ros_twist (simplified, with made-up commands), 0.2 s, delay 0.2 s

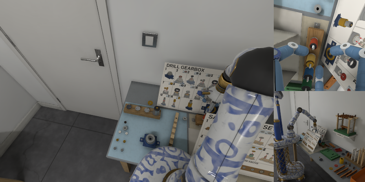R 480 -143 159, 1 -1 -100, 94 -33 1, 48, tips 0 -32 132, 28 16 133, -27 16 133. Base. Camera 14 167 779, 61 13 -78, 20 -98 0

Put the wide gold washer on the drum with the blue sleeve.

twist: {linear: {x: 0.030, y: 0.203, z: -0.004}, angular: {x: -0.03, y: 0.04, z: 0.69}}
gripper: {position: 0.048}
thumb: {thumb_x: 0.000, thumb_y: 0.000, thumb_z: 0.000}
index: {index_x: 0.000, index_y: 0.000, index_z: 0.000}
middle: {middle_x: 0.000, middle_y: 0.000, middle_z: 0.000}
cmd_vel: {linear: {x: 0.000, y: 0.000}, angular: {z: 0.00}}
